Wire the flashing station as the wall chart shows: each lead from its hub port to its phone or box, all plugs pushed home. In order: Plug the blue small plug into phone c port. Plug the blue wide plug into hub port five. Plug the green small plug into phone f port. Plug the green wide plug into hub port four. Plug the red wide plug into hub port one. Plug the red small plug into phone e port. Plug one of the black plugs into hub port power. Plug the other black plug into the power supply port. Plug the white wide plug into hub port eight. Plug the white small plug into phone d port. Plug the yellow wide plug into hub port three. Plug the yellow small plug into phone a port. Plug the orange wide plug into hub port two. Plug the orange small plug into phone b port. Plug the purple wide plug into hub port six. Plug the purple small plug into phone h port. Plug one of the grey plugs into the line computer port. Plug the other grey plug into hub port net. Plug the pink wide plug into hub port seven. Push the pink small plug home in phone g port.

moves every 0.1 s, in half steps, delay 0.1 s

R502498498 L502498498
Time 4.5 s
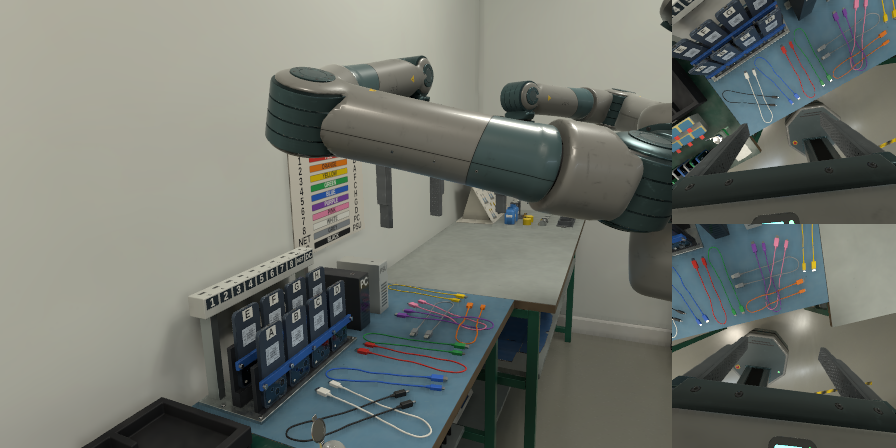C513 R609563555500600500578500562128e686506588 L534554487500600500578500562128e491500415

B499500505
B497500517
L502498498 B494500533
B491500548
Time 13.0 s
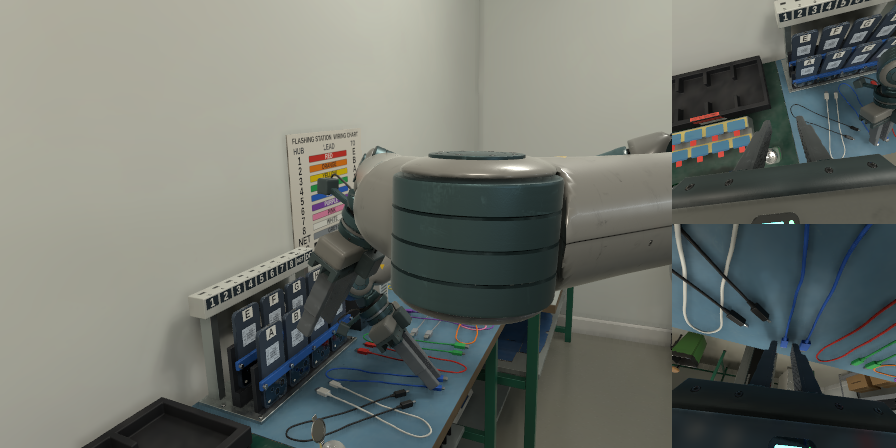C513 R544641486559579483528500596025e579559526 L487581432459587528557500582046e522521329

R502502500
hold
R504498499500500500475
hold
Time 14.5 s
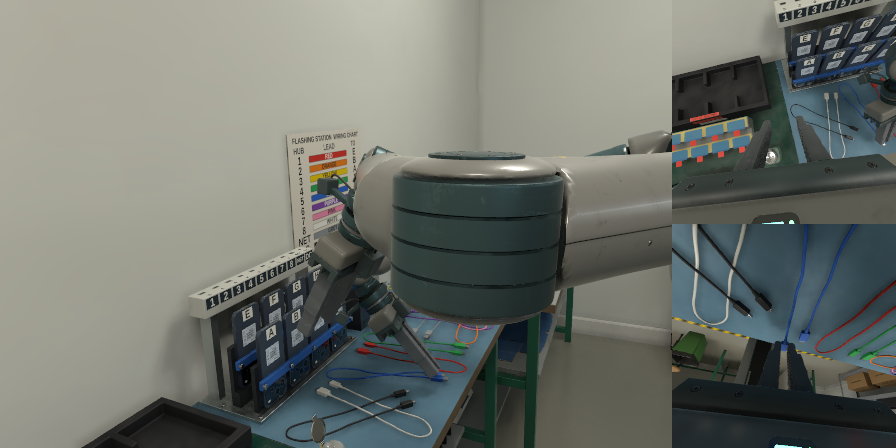C513 R543632486558580483528500596012e579553530 L487581432459587528557500582046e522521329

R485376519511488543500
R475368524514484561500
R470364527513482571500
R468358527512480577500e557374580
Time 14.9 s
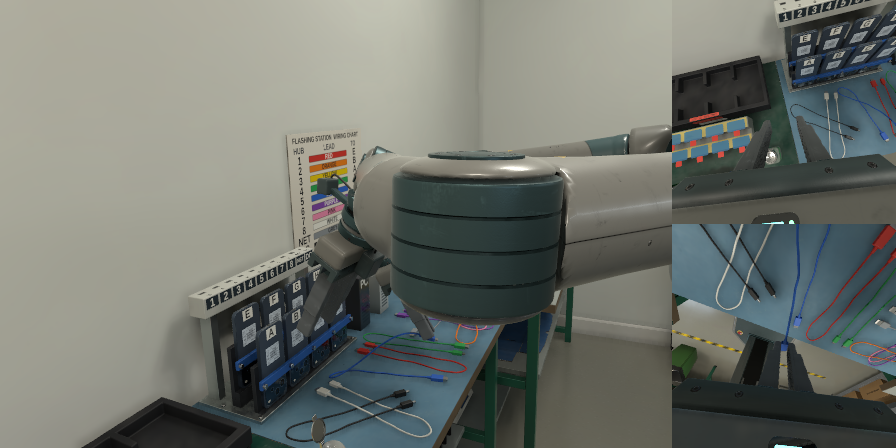C513 R541612489539592492522500598012e583536544 L487581432459587529557500582046e522521328

R466356528510478577500 L505498503500502502500
R466354526508478578500 L512504514503508504500
R467352523505480574500 L525512532503516504500
R473348518504482564500 L544524560507530507500
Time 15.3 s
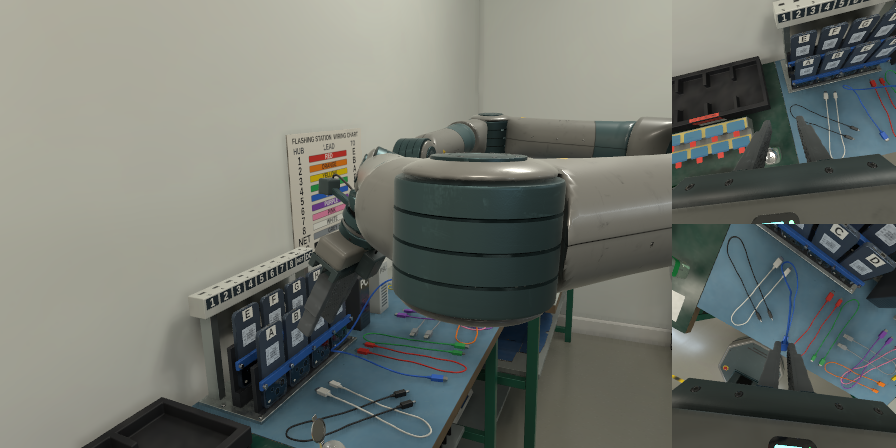C513 R534587493493600501509500600012e594515558 L487582433459586530558500581046e522521328

R478344514502486552500 L564536585510544511500e484524529
R487344508501492534500 L579544601512556512500e483528531
R495342505501496518500 L588548610514562512500
R500342502 L591550615518564509500
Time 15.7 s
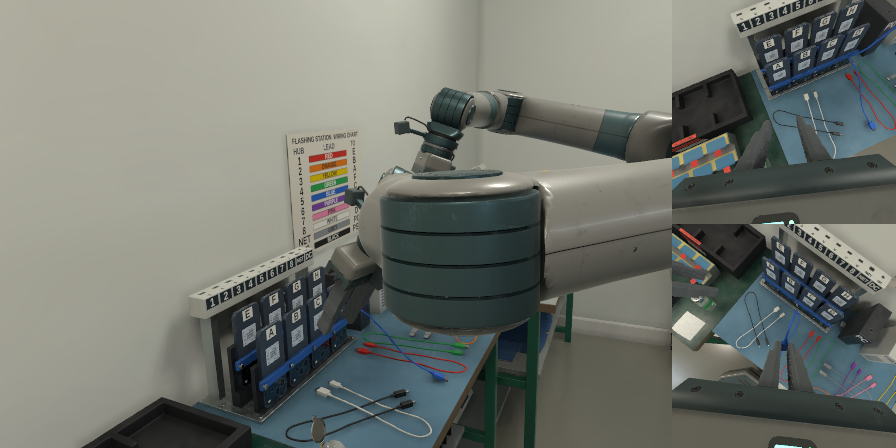C513 R530560496460592500500500600012e605502565 L496587446463582543575500566046e519525332

R502344502 L595550615518564509500
R502350500e514420474 L592548611519560507500
R504360499 L587544602517556505500
R504388499 L569534580515544504500e483526549
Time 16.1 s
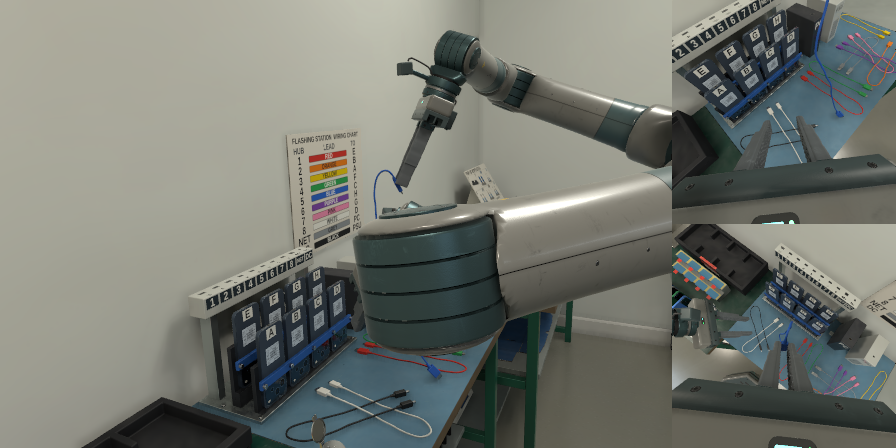C513 R529530496458591500499500600012e609485561 L513597468480575563595500530046e515535343

R504422499 L549522557510532502500e487514536
R502458502 L527512530506518501500
R502478502 L514504514
hold
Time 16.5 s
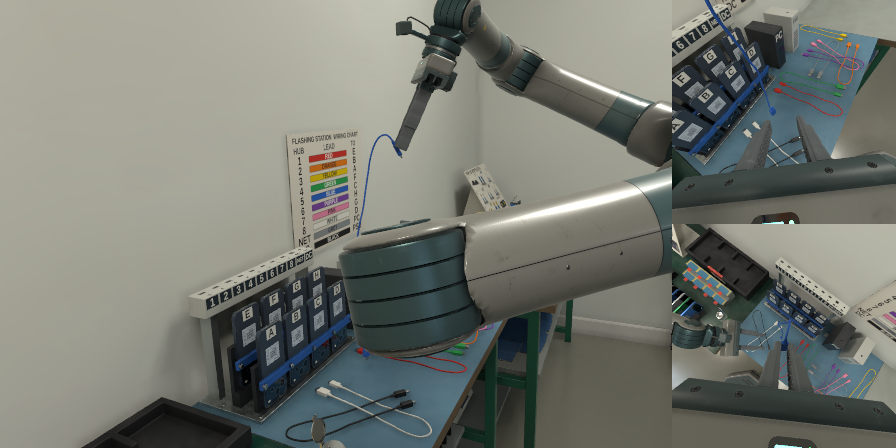C513 R529518496458591500499500600012e610480559 L521602477491571570599500512046e513537348

R504498499
hold
hold
hold
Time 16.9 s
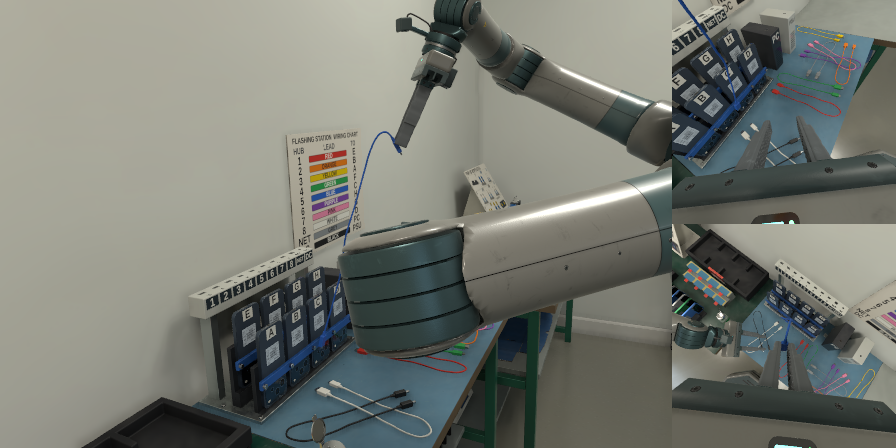C513 R529517496458591500499500600012e610479559 L521602477492571570599500511046e513537348

hold
hold
hold
hold
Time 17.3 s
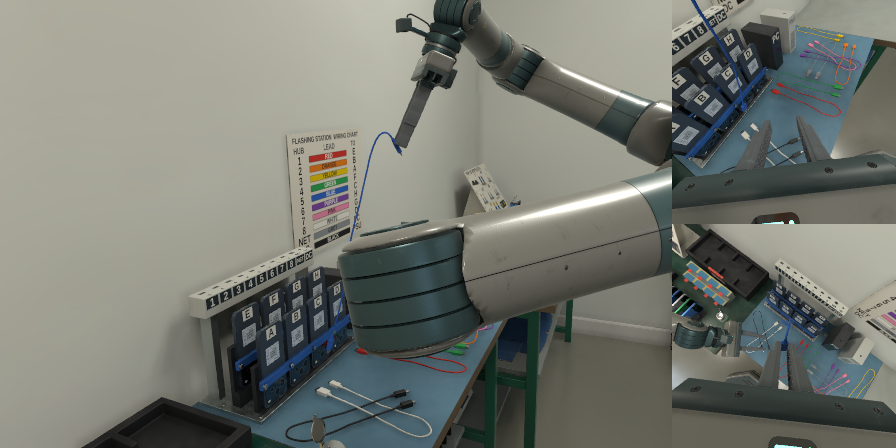C513 R529517496458591500499500600012e610480559 L521602477492571570599500511046e513537348

hold
hold
hold
hold
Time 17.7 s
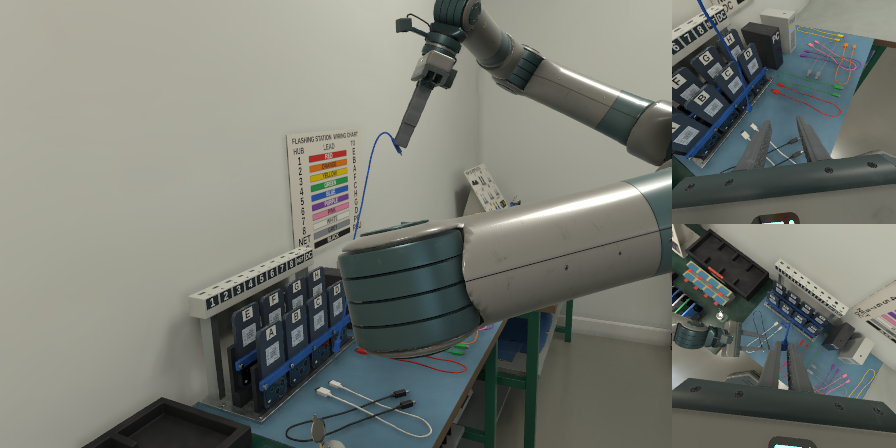C513 R529517496458591500499500600012e610480559 L521602477492571570599500511046e513537348

hold
hold
hold
hold
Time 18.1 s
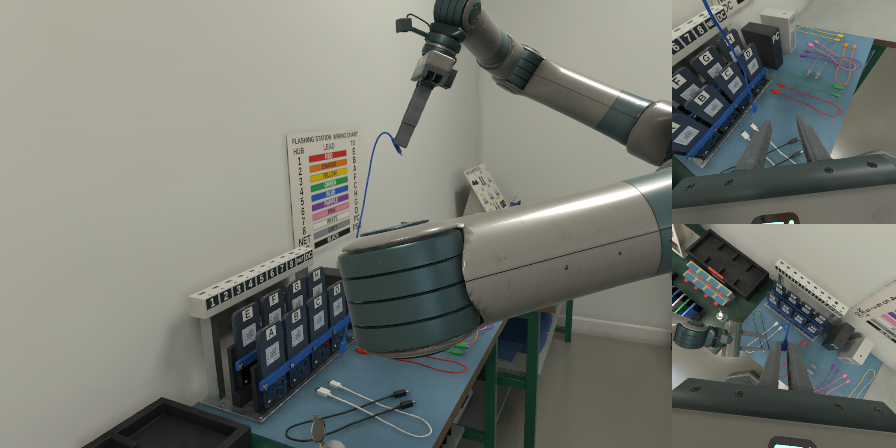C513 R529517496458591500499500600012e610480559 L521602477492571570599500512046e513537348

hold
hold
hold
hold
